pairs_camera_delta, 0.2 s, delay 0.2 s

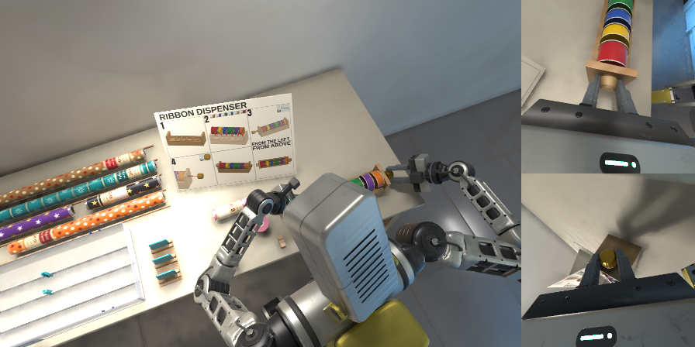R 432 2 1192, -70 3 71, 29 92 25, 29. L 145 98 1156, 71 7 70, 34 84 -43, 28. Base. Camera 1145, -4 -44 -90

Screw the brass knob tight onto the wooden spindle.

R: position x=-6 y=+0 z=-1 rotation rx=-5.6 ry=+2.2 rz=-0.2 grip=-9 | L: position x=+1 y=+1 z=-1 rotation rx=+4.0 ry=-1.1 rz=-0.4 grip=-9
